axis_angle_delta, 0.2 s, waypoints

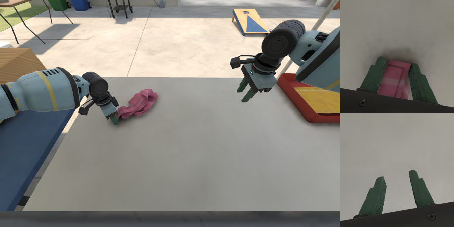R 572 -274 186, 14 1 -99, 98 10 14, 38. L 584 270 18, 1 -1 -100, 81 59 0, 40. Base. Head 0 50. Camera 189 0 531, 64 0 -77, 0 -100 0

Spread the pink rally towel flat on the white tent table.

right position: 0.0 0.0 0.0; rotation: 0.02 0.99 0.13 0.2
left position: 0.0 0.0 0.0; gripper: 3.4
base: 0.0 0.0 0.0
head: -0.4 -0.1
